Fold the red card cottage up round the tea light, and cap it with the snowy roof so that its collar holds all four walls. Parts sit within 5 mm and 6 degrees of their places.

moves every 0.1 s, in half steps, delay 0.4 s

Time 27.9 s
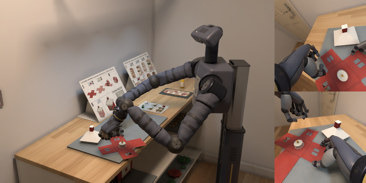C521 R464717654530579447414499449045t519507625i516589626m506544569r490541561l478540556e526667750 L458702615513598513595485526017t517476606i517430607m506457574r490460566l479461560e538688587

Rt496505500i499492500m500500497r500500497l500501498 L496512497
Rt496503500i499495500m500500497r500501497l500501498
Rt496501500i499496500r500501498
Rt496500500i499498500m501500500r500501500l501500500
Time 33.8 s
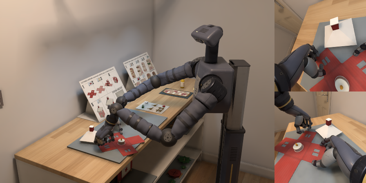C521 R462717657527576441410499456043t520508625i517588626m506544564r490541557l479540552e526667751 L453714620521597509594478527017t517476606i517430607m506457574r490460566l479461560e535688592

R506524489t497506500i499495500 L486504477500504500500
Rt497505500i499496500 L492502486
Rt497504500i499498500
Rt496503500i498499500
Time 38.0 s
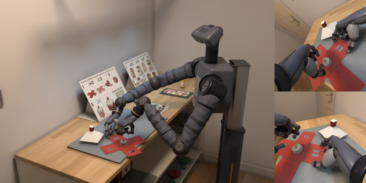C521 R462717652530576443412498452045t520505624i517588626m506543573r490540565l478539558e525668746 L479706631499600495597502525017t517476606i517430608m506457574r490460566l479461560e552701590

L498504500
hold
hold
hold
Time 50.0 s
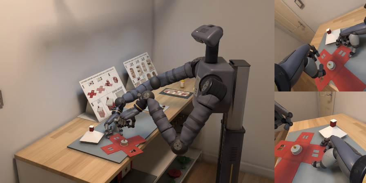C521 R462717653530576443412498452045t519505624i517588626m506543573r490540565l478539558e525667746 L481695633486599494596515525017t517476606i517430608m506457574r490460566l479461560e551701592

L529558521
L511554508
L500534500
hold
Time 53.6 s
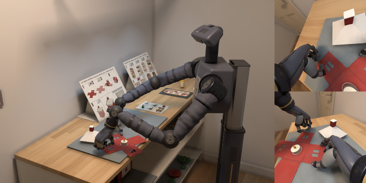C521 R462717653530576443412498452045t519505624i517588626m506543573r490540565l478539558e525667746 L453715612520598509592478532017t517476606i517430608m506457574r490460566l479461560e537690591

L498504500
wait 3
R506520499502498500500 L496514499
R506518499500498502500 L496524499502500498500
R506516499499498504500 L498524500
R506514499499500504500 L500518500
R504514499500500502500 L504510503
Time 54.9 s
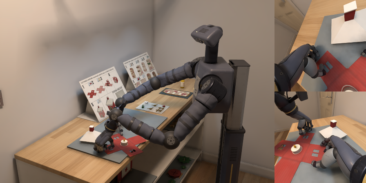C521 R462717653529576442413495451045t521506624i515588626m506543573r490540565l478539558e526668747 L453719613520597510592477531017t517476606i517430608m506457574r490460566l479461560e539691592

L507492505494500509500
R504516499502500500500 L507484505491500515500i500501499
R504518499502500498500 L507480505489500518500i500502499
R504518499503500496500 L509476508486500522500
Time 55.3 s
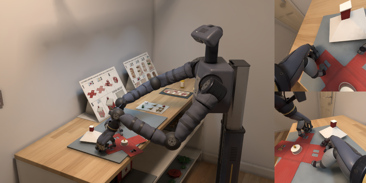C521 R462717653528576441413495451045t521506624i515587626m506543573r490540565l478539558e526668747 L455719614519598508593480532018t517476606i517429608m506457574r490460566l479461560e541693592

R504520499505500495500 L513476508482500523500i500501500
R502522498 L516476513481500527500
R504522499505500495500 L518480513481500529500
R504524499 L516486511484500523500
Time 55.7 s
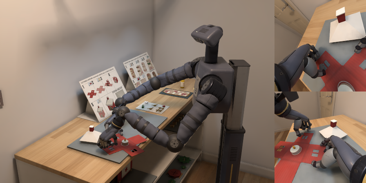C521 R462717653530576442413497451045t521506624i516588626m506543573r490540565l478539558e526668747 L457715615505600500594496533018t517476606i517430607m506457574r490460566l479461560e545696590

L512490510487500518500
L510492510487500518500
L512492510489500516500e514504490
L520490514497500506500
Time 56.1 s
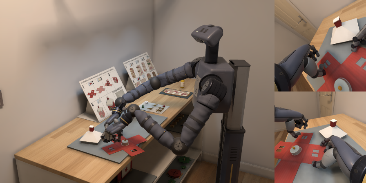C521 R462717653530576442412498452045t519506624i517587626m506543573r490540565l478539558e525668746 L460710617486598487593518532017t517476606i517430607m506457574r490460566l479461560e549698589

L527484517503500494500
L531484522506500487500
L530488524511500484500
L530494524511500482500
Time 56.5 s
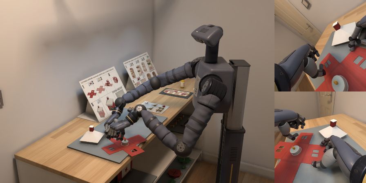C521 R462717653530576442412498452045t520505624i517587626m506543573r490540565l478539558e525668746 L463707620474594478590532530017t517476606i517430607m506457574r490460566l479461560e553700587

L531500522511500482500
L529506521511500482500
L527510519511500484500
L523512516509500485500
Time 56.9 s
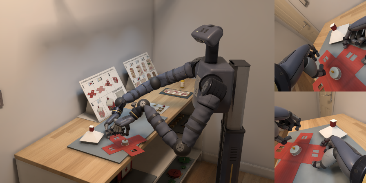C521 R462717653530576442412498452045t520505624i517587626m506543573r490540565l478539558e525668746 L472704626484598485593520532017t517476606i517430607m506457574r490460566l479461560e553701591

L518514513509500485500
L512514510508500489500
L509514508503500492500
L505512505
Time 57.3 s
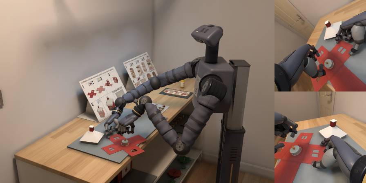C521 R462717653530576442412498452045t520505624i517587626m506543573r490540565l478539558e525668746 L479705630495600493594507533017t517476606i517430607m506457574r490460566l479461560e553702594

L504510503
hold
hold
hold
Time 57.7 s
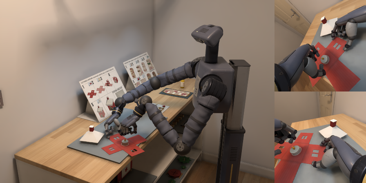C521 R462717653530576442412498452045t520505624i517587626m506543573r490540565l478539558e525668746 L483707633502600496594499533017t517476606i517430607m506457574r490460566l479461560e554704597

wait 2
L494502497
L489496494
L482488489
L469482480
L458480474
L451486467
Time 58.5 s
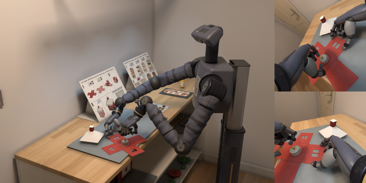C521 R462717653530576442412498452045t520505624i517587626m506543573r490540565l478539558e525668746 L483708633502600496594499533017t517476606i517430607m506457574r490460566l479461560e554703597

L450496464502500500500
L451504467
L456506472
L463486477
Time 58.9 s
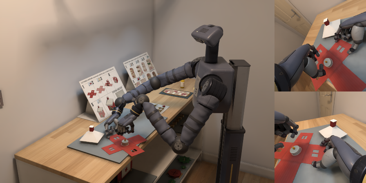C521 R462717653530576442412498452045t520505624i517587626m506543573r490540565l478539558e525668746 L477704629502600496594499533017t517476606i517430607m506457574r490460566l479461560e550701596

L477464484e471478491
L504458503499502506500
L532468524496504509500
L561488546495506515500
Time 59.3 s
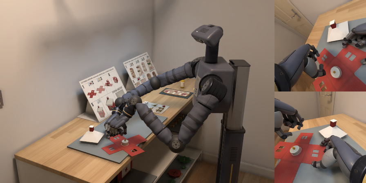C521 R462717653530576442412498452045t520505624i517587626m506543573r490540565l478539558e525668746 L467703622502600497594499533017t517476606i517430607m506457574r490460566l479461560e545697594

L579504557496508520500
L583514560497510518500
L579522557495508515500
L574534552496506511500
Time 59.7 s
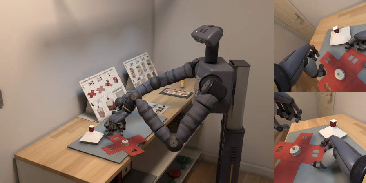C521 R462717652530576442412498452045t520505624i517587626m506543573r490540565l478539558e525668746 L468695623498600496595503532017t517476606i517430607m506457574r490460566l479461560e544696593

L566544549499504506500e553524501
L556552541500502502500
L545558533500500500500
L527560519
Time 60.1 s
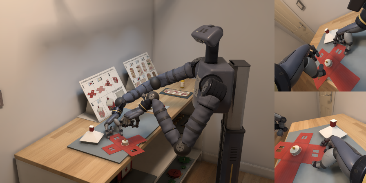C521 R462717653530576442412498452045t520505624i517587626m506543573r490540565l478539558e525668746 L486697636483598493595519525017t517476606i517430607m506457574r490460566l479461560e555704594

L509554508
L500532500
hold
hold
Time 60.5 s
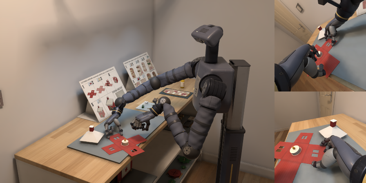C521 R462717653530576442412498452045t520505624i517587626m506543573r490540565l478539558e525668746 L501709646479597493595522523017t517476606i517430607m506457574r490460566l479461560e569709595

L496502499
hold
hold
hold
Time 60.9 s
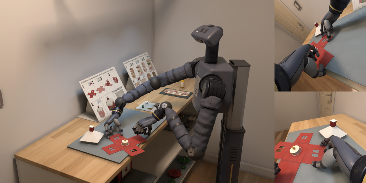C521 R462717653530576442412498452045t520505624i517587626m506543573r490540565l478539558e525668746 L501714646479598493595522523017t517476606i517430607m506457574r490460566l479461560e572710594

L494500499
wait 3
L497512506503492496500
L498520512506486491500
L499520516506484489500
L498520514506484491500
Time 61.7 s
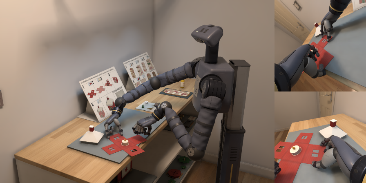C521 R462717653530576442412498452045t520505624i517587626m506543573r490540565l478539558e525668746 L501714646479598493595522523017t517476606i517430607m506457574r490460566l479461560e571710594

L497522508503488494500
L496520501500496498500e502500498
L496514497e499498492
hold
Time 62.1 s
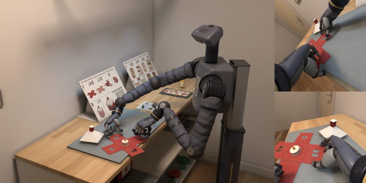C521 R462717653530576442412498452045t520505624i517587626m506543573r490540565l478539558e525668746 L502718650486599495593515534017t517476606i517430607m506457574r490460566l479461560e572711601

Lt500501501
hold
Lt500501502
L491506494
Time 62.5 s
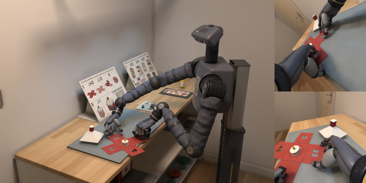C521 R462717653530576442412498452045t520506624i517587626m506543573r490540565l478539558e525668746 L502720650487599495592514537017t517475605i517430607m506457574r490460566l479461560e572711601

L488506490
L486508489t500501502
L486508489
L489508492
L491508492t500501501
L493500493500500498500
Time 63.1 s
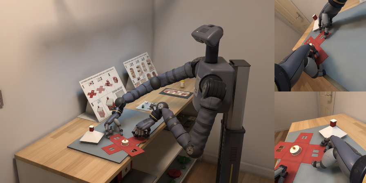C521 R462717653530576442412498452045t520506624i517587626m506543573r490540565l478539558e525668746 L501720649487599495592514537017t517476606i517430607m506457574r490460566l479461560e571711601

L493490495503500494500
L491482494505500493500
L489478494507500493500
L487476492508500491500t500499499
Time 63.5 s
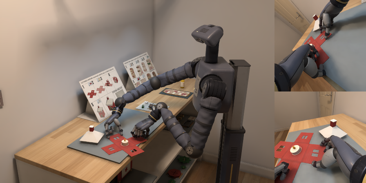C521 R462717653530576442412498452045t520506624i517587626m506543573r490540565l478539558e525668746 L499720649487599495592514537018t517477607i517430607m506457574r490460566l479461560e571711601

L485476491508500489500
L489486494
L494496497
L498502498500500498500
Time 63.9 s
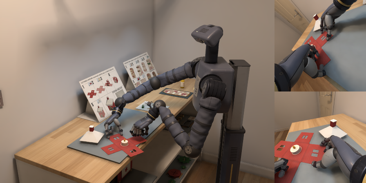C521 R462717653530576442412498452045t520505624i517587626m506543573r490540565l478539558e525668746 L498716648492600499592508537019t517477607i517430607m506457574r490460566l479461560e568710602

hold
L496502499
Rt495504500i498497500
Rt496513500i499489500m500500499r500500499l501500499 L502504500497502504500
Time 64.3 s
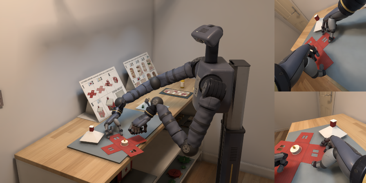C521 R462717653530576442412498452045t520505624i517587626m506543573r490540565l478539558e525668746 L497713647497600502593502538018t517477607i517430607m506457574r490460566l479461560e565709604

Rt497524498i500478498m500500497r500500497l501500497 L508506503495502505500
Rt498531496i501470496 L509508506495502505500
Rm500500497r500500497 L509508506497502508500
Rm500500497r500500497l501501498 L509506506497502508500
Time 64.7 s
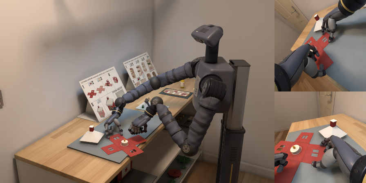C521 R462717653530576442412498452045t520505624i517587626m506543573r490540565l478539558e525668746 L497713647497600502593502538018t517477607i517430607m506457574r490460566l479461560e565709604

Rm500500497l501501498 L511506504495502505500
Rm500500497r500501497l500501498 L509508504495502505500
L508506503495502505500
Rm500500497r500501497l500500498 L504504501
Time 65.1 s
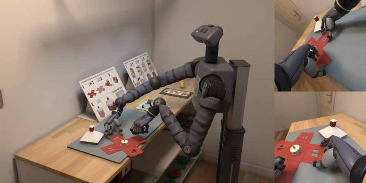C521 R462717653530576442412498452044t520506625i517586626m506543570r490540562l479539556e525668746 L499714648492600499593508536018t517477607i517430607m506457574r490460566l479461560e568710602

hold
hold
Rm500501499r499501499l500501499 L496502499
R506522499505498495500 L496504499500500502500
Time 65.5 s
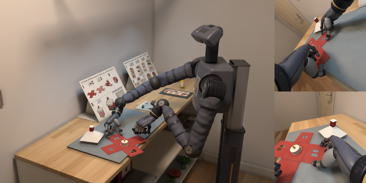C521 R462717653530576442412498452044t520506625i517587626m506544566r490541558l479540553e525668746 L502715649487599495593514534018t517477607i517430607m506457574r490460566l479461560e570711601

R506520499507498493500 L496514499496500509500
R505518497508498489500 L496524497492500513500e510500479
R507516497508498489500 L496526497494500509500
R507516497508498489500 L494520497
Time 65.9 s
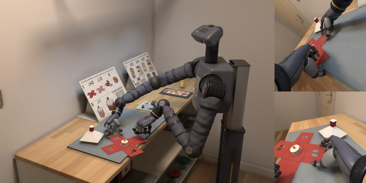C521 R462717653530576442412498452044t520507625i517587626m506544564r490542556l479541551e525668746 L502715649487599495593514534018t517477607i517430607m506457574r490460566l479461560e570711601

L496510499500500500500
hold
hold
L491504503500494500500
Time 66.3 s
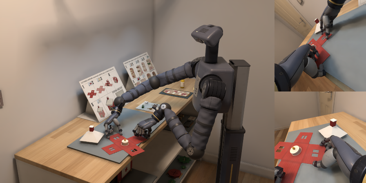C521 R462717653533576444412503452044t516507625i518587626m506544563r490542556l478541551e524666745 L501719649480598491592522533018t517477607i517430607m506457574r490460566l479461560e572711598

L486504508500490500500
L485504503
L487504496
L489498492503498496500
L491490492505500495500t501499500
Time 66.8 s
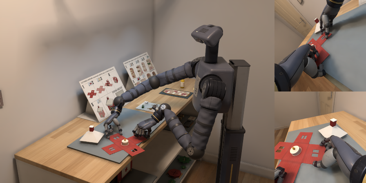C521 R462716653533576445412504452044t516507625i518587626m506544563r490542556l478541551e524666745 L501720649480597491591522535018t516476606i517430607m506457574r490460566l479461560e572711599

L491482494506500491500
L489478492508500489500
L483474491510500488500
L482474489510500488500
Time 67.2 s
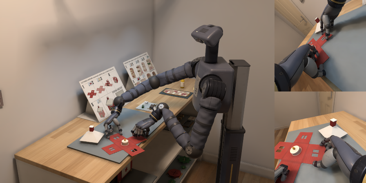C521 R462716653533576445412504452044t516507625i518587626m506544563r490542556l478541551e524666745 L499719649482598492590520538019t517477607i517430607m506457574r490460566l479461560e570711601

L485484491506500491500t501497499
hold
hold
Lt500496498
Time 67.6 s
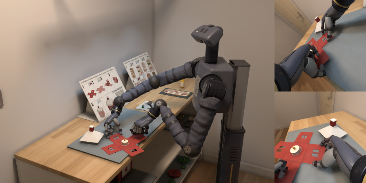C521 R462716653533576445412504452043t517508625i518587626m506544563r490542556l478541551e524666745 L497714648490600498592510538019t517478607i517430607m506457574r490460566l479461560e566710604

L492502497502500498500
L482492485506502491500t500495498
L472480475511506484500
R506520499503498494500 L467476472514504480500e462484497
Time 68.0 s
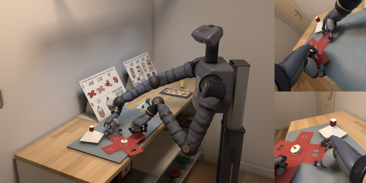C521 R462716653533576445412504452043t517508625i518588626m506544563r490542556l478541551e524666745 L497712648493600499592507538020t517478607i517430607m506457574r490460566l479461560e565710604

R506520499503496496500 L464478473513500482500t501495499e455480492
R506522499502496498500 L460480472505500493500e460480485
R506524499502498500500 L458482472497500504500
R506524499502498500500 L458490472490500510500t500494499
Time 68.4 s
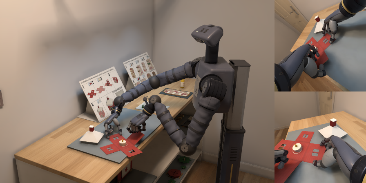C521 R462716653532576444412503453042t517509625i518588626m506544563r490542556l478541551e524666745 L494708644503600507593495536019t517477606i517430607m506457574r490460566l479461560e560707604

R506524499 L458498472487500516500t500495500
R506524499502498498500 L462496473486500520500t500498500
L464498473487500518500t500500501
L466504474489500518500t499501501
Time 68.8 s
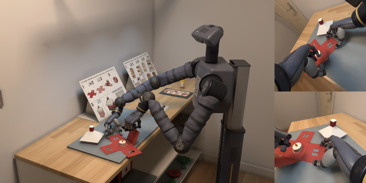C521 R462717653530576443412500452043t519509625i518588626m506544563r490542556l478541551e525667746 L486703639503600506593495536016t518474605i517430607m506457574r490460566l479461560e553704601

L467508478489500516500t499501501
L473512481489500514500t499502501
L477514484492500513500
L482516487494500511500t499502500
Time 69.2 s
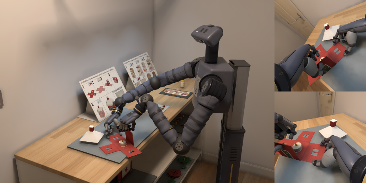C521 R462717653530576443412499452043t520509625i518588626m506544563r490542556l478541551e525667746 L479703634490599497593510535014t518473606i517430607m506457574r490460566l479461560e553703597

L485514491497500508500
L487512492t500502500
L491510494
L494506497
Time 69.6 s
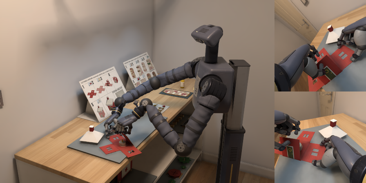C521 R462717653530576443412499452043t520509625i518588626m506544563r490542556l478541551e525667746 L473705630480597490591523534016t517475607i517430607m506457574r490460566l479461560e555703592

hold
hold
hold
hold
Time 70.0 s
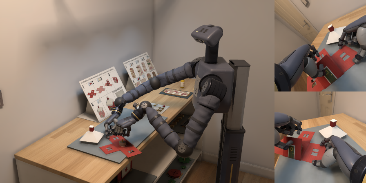C521 R462717653530576443412499452043t520509625i518588626m506544563r490542556l478541551e525667746 L471707628477597489591525534018t517477606i517430607m506457574r490460566l479461560e556703591

L498500500
L504494503
L513488508
L523482518
L534482526t500499500
L541486532e503504515
L545494533e506506513
